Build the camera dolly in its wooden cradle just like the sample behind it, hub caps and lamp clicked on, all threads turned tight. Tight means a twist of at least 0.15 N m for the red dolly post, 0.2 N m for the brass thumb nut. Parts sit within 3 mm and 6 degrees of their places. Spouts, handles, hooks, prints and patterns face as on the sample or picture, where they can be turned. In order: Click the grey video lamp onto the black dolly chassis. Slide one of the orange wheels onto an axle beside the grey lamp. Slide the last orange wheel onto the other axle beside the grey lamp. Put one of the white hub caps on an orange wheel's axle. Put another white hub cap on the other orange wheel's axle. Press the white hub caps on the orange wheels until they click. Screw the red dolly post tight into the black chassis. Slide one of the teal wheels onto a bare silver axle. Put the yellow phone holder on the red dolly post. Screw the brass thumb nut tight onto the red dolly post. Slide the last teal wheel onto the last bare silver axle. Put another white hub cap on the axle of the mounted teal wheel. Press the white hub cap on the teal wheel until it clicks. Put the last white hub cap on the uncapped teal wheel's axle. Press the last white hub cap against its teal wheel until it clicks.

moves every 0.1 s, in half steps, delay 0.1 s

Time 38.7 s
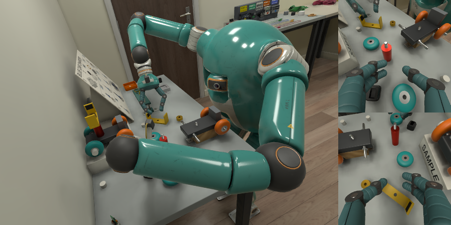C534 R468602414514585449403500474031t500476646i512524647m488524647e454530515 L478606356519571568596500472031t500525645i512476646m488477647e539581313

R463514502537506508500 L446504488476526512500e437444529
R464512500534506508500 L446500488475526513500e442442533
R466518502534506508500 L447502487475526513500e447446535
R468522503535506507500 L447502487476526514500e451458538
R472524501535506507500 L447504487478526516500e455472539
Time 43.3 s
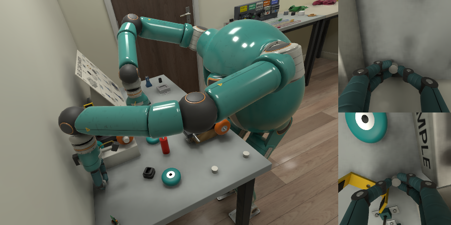C534 R453617415499600505401500484009t500487644i512513646m488513646e452529480 L429618342494600497542500409009t500513645i512487646m488488646e507562338

R515472491475496496500 L538454499504474495500
R519474492469494494500e500492558 L547454501505470494500
R521476493465494493500 L552458508507468491500
R522476494465494493500 L554464512510466487500
R524478498466494492500 L552468515511466486500e524484478
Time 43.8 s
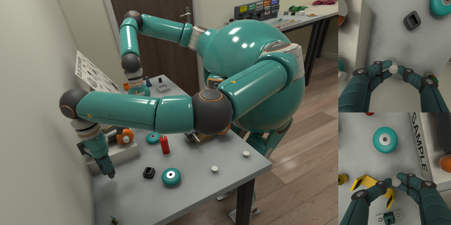C534 R457610412503598480402500481009t500487644i512513646m488513646e452527494 L440606342500600501563501422009t500513645i512487646m488488646e513558330

R526480502466494492500 L552474518513468487500e523486477
R528480506465494490500 L551476519515470487500
R527484511465492490500 L550480521518472486500
R526484515466494492500 L547480524520472487500
R527488518467494490500 L547484524520472487500
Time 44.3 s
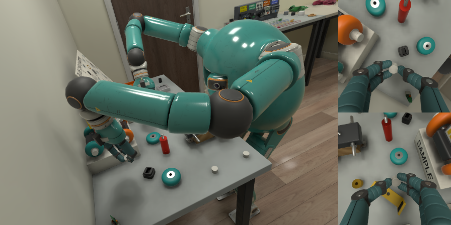C534 R465604413513585450403500474009t500487644i512513646m488513646e453532513 L455598347510598515583500444009t500513645i512487646m488488646e520555323

R527490521466494489500 L546486523521472489500
R524492524466494489500 L543486526524474488500
R524496528466492489500 L542490527526476490500
R520498530466492489500 L540492526526476492500
R516500532467494487500 L540492526526476492500e550508471
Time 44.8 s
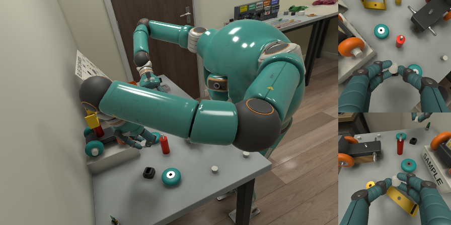C534 R472601419524563426405500469009t500487644i512513646m488513646e458542533 L467594355513591538595500467009t500513645i512487646m488488646e530558316

R513502533469494488500e534548557 L539494525526476492500
R510504533470494490500 L534496524526478495500
R508504526472494491500 L530498520522482497500
R506504522476496492500e524548531 L522500517520486497500
R504504518481496493500e524560528 L519498515517488498500
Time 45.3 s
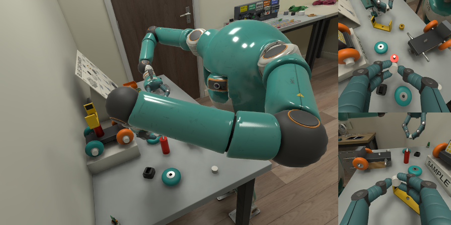C534 R475600427533537413407500464009t500487644i512513646m488513646e467556548 L477592362507579560599500488009t500513645i512487646m488488646e544561309

R503504520481496493500e528570529 L519498515517488498500
R502506524479496491500e534578528 L524500521521484499500
R500506526479496491500e538578527 L530500526527482501500
R498504519483498492500e531562516 L534502528529480502500
R499504512489498494500e519540507 L531502529530480503500
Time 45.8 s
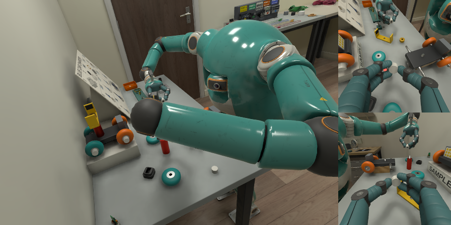C534 R476601433539517409408500461009t500487644i512513646m488513646e475574555 L483591368498566575600500503009t500513645i512487646m488488646e556564305

R501504506494498498500 L530504530530480503500i500510496m500507497
L528508532530480503500
L526508532532480504500e560520498
L524508531532482507500e554534502
L521508532531482509500e555548504
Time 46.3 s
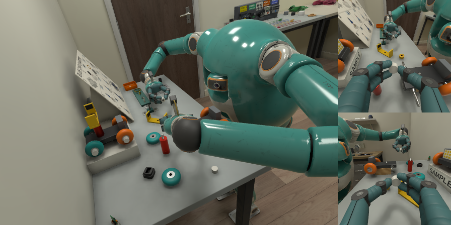C534 R475601435540511409408500460009t500487644i512513646m488513646e478580556 L491592377480542589597500522009t500513645i512487646m488488646e574566303

L520510533528482509500e549556508
L517512531527484508500e544564511
L512510527522486507500e539566515
L507506518516490505500e529556515
L504504511510494503500e516538512
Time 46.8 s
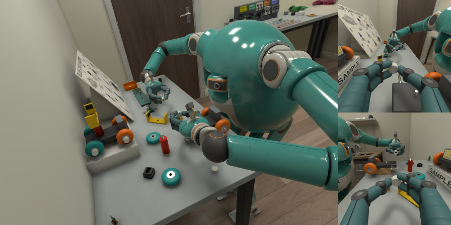C534 R476601435540511409408500460009t500487644i512513646m488513646e478579556 L495594386463516591593500538009t500513645i512487646m488488646e587582306

hold
L502502501502500501500
hold
L500500500
hold
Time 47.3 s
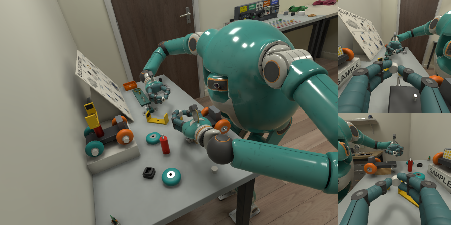C534 R475601435540511409408500460009t500487644i512513646m488513646e478580556 L496594387460511591592500540009t500513645i512487646m488488646e589587307

B496504500
B489510500
R504498498 B482517500
Rt500510496i500491496 B476524500
B471529500
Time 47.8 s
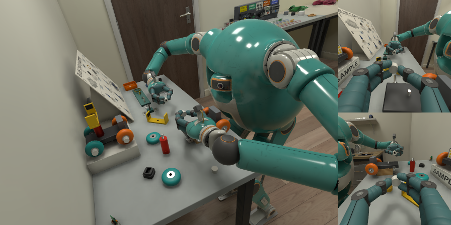C534 R481601433540511409408500460009t500487644i512513646m488513646e483580554 L501594385460511591592499540009t500513645i512487646m488488646e594587306

B468531500
B467532500
Rt500508497i500493497m500492497 B468532500
Rt500506498i500495498m500494498 B471529500
B475525500
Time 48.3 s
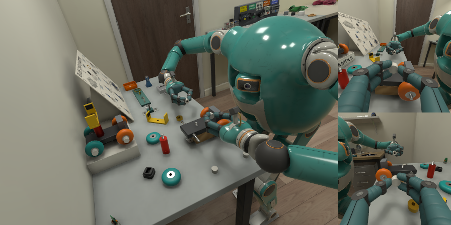C534 R504601424540511409408500460009t500487645i512512645m488513646e506580546 L524594376460511591592500540009t500513645i512487646m488488646e617587297

B480520500
B486514500
B493506500
hold
hold
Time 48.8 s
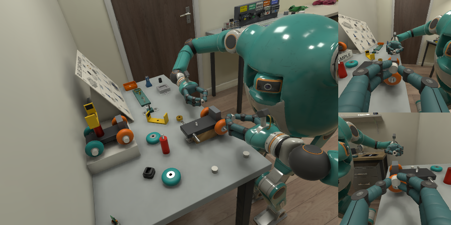C534 R517601419540511409408499460010t500486645i512513645m488513646e519580541 L537594371460511591592500540009t500513645i512487646m488488646e630587292

hold
hold
hold
hold
hold
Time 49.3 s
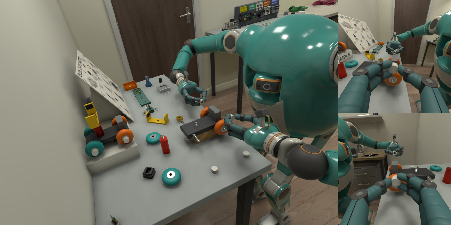C534 R516601419540511409408500460010t500486645i512513645m488513646e519580541 L536594372460511591592500540009t500513645i512487646m488488646e630587292

R500504500 L500506500
R499508502e504514501 L501512498e505518506
R498516503e509522502 L501522496e509534512
R499522504e508526499 L502532494e509542517
R499526502e508528499 L502540494e510546520
R498524499e507526498 L500544497
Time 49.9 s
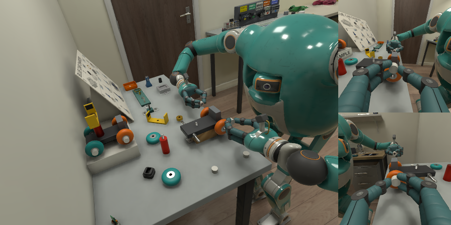C534 R516605420540511409408500460010t500486645i512513645m488513646e520584541 L537599371460511591592500540009t500513645i512487646m488488646e631593294

R501516498e505522496 L499540502
R501510498e505518496 L498534506
Re504510498 L497524508
L496514505
L498506503
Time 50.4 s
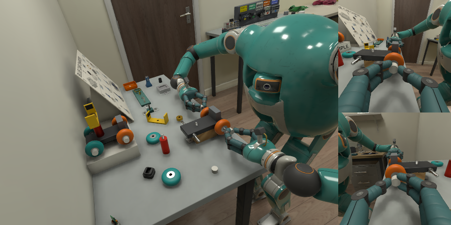C534 R516608419540511409408500460010t500486645i512513645m488513646e522589540 L536609371460511591592500540009t500513645i512487646m488488646e631601298

hold
Lm500506498
hold
R501500498
R502502497 L500502503
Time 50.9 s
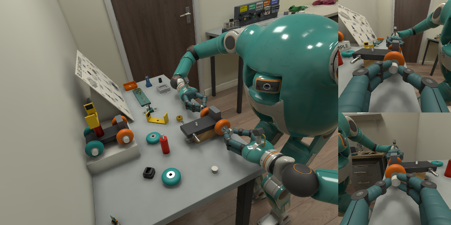C534 R516609419540511409408500460010t500486645i512513645m488513646e522589540 L536610372460511591592500540009t500513645i512487646m488488646e631601298

R502504494 L499504504
R505506491501502498500e504518495 L497506508502502501500
R506506489e506522495 L494506511
R505506486500502500500e502520494 L495504514
R507504485e499516492 L493504515
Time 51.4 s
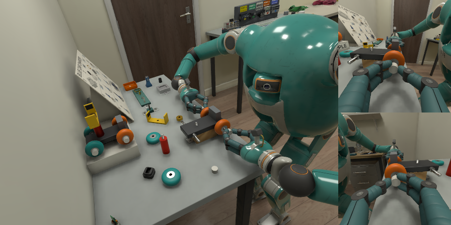C534 R517610417539511409408501461010t500486645i512513645m488513646e522592539 L535611373461510591592500539009t500513645i512487646m488488646e630603299

R507502485e499516492 L495502514
R505498486e499514492 L496500512
R505500491e502514494 L498500509
Re504512495 L499498504
R501498498t500509497m500493498 L499500502
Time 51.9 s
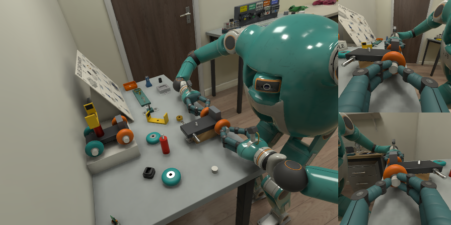C534 R518610414539512408408500461009t500486645i512512645m488513646e522597537 L534611377461510591592500539009t500513645i512487646m488488646e628604299

Rt500510496i500494498m500492497
Rt500511495i500493498m500491497
hold
hold
Rm500490496
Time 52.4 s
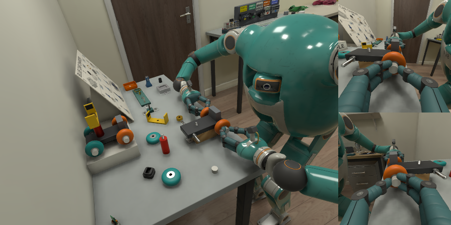C534 R518610414539511408408500461009t500487645i512512645m488514646e523597537 L534611377461510591592500539009t500513645i512487646m488488646e627604299

hold
hold
hold
Rt500505498i500497499m500495498 Lt500495498i500505498m500504499
Rt500501500i500500501m500500501 Lt500501500i500501500m500501500
Rt500499500i500502500m500502500 Lt500502500i500498500m500498500
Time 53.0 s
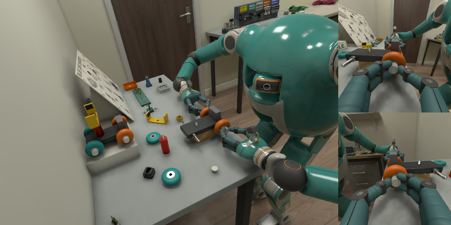C534 R518610414539511408408500461009t500486645i512512646m488514646e523597537 L534611377461510591592500539010t500514645i512487646m488487646e627604299

Rt500498500i500503500m500503500 Lt500502500i500497500m500497500
R501500498t500496499i500504499m500504499 Lt500503500i500496500m500496500
Rt500492500i500508500m500507500 Lt500508500i500492500m500491500
Rt500492501i500508501m500507500 Lm500492500
Rt500494501m500505500
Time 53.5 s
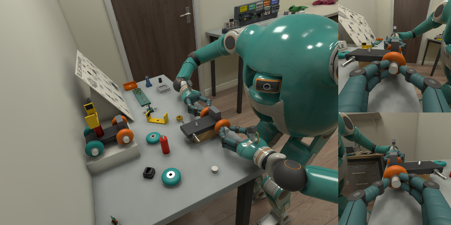C534 R518610414539511408408500461022t500480645i512518646m488520646e523597537 L534611377461510591592500539022t500520645i512481646m488481647e627604299

Rm500502500
Li500499501
R496500505502500501500i500501500 L501500496498500499500t500501501
R495500514506500502500 L504498488494500498500
R488500516512500504500 L503498480490500497500
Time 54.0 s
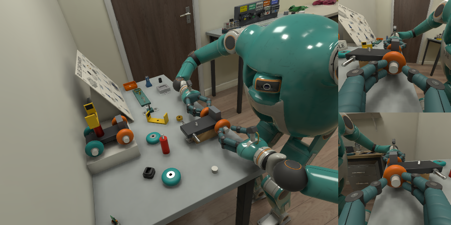C534 R518610414539513409408500461030t500476646i512522646m488523647e522597537 L534611376461511591592499539030t500524645i512477647m488477647e627604299

R479498514514500505500 L494500475486500495500
R472500506514500505500 L483500477485500493500
R468502496514500505500 L473500482486500495500
R473500486509500505500 L475500493491500495500
R488502483 L484502505
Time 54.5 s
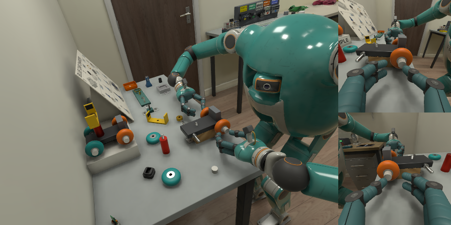C534 R511610416538526411408500461030t500476646i512523646m488523647e518589537 L530611371462524589592500539031t500525646i512477647m488477647e624596294

R502502481502500501500 L489502514
R509502479 L490502520
R510502475 L489502524
R509504472t500498502 L486504527t500500501
R509504472 L485504526
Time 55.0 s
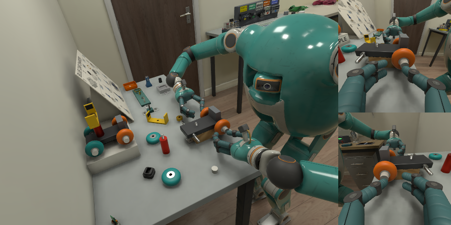C534 R511611414539527412409500459028t500477643i512523646m488523647e515589535 L529612372464525590593500538030t500523644i512477647m488477647e620596294

Lt500501503
Rt500496504 Lt500502503
Lt500502504
Rt500496505
Rt500486505i500509500m500508500 Lt500509504i500494500m500494500
R498502499500500500500t500479504i500512500m500512500 L498502499500500500500t500510504
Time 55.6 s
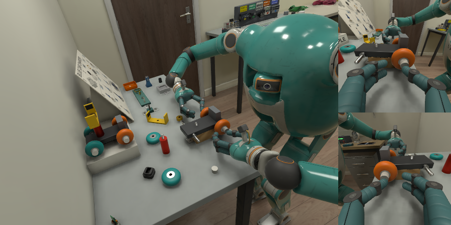C534 R511611414540527413409500458028t500478643i512523646m488523647e515589534 L529612372465525590593499536030t500523644i512477647m488477647e620596294

Rt500490505i500501500m500501500 Lt500511504
Rt500499502i500496500m500496500 Lt500506501
Rt500510499 L500498503t500499499
Rt500511497 Lt500498498
Ri500501500m500500499
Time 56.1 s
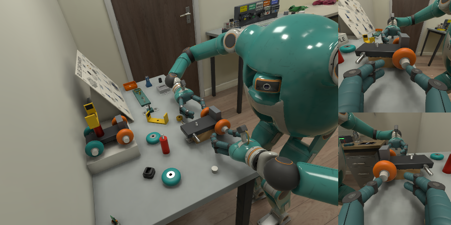C534 R511611414541527413410500457043t500466648i512526647m488526647e515589534 L529612372466525590593499536044t500532647i512471647m488471647e619597294

R496500505t500497497i500509500m500509500 L501500493t500499499
R492500514500500500500t500485498i500518500m500518500 L505500484t500499499
R488500519503494502500t500473498i500524500m500525500 L504496475494498498500t500499500
R487498517506488502500t500472500i500527500m500527500 L499492472489494494500
R482496514509482505500t500478501i500522500m500522500 L490486470483492492500
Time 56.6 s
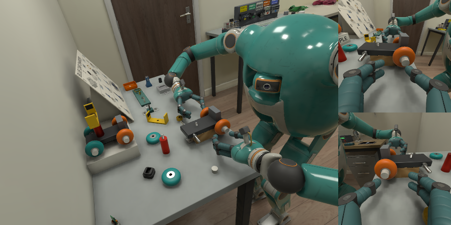C534 R510611416542528414410500456065t500458645i512540647m488540647e515588535 L529611369465527590593499537042t500530645i512471647m488471647e621595294

R480498513512476507500 L479478471477490490500
R480496510514470508500t500495500 L470472477473488486500
R478494508514468511500 L463468486471486485500
R478492506513468513500 L456468494471486485500
R478492503513468513500 L454468500471486485500
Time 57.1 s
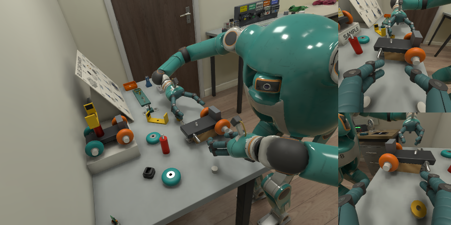C534 R505610420558541430423500436107t500437646i512562647m488562647e507586526 L523606362460549577589499546042t500530646i512471647m488471647e615577289

R478494503513468513500 L452468506472486484500
R479492501512466514500 L450468509473486482500
R479492501511466516500 L450470512472484481500
R479492501511468516500 L451472515472484481500
R479492501511468516500 L449474516473486482500e404462532
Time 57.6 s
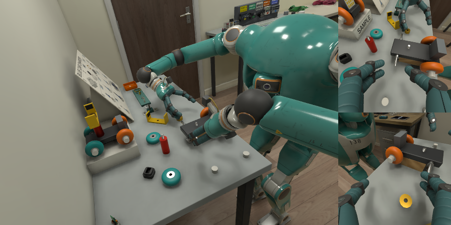C534 R499608421570556456447499415108t500437645i512562647m488562647e496583511 L510598363462574555581499558042t500530646i512471647m488471647e594567290

R480494500508468516500 L449476516475486480500
R480494500507468518500 L448478518473484479500
R480492500507468518500 L447480520474486478500
R480492500504468518500e481462455 L447484520476486479500
R480492500503468520500e483448464 L447490520476486479500
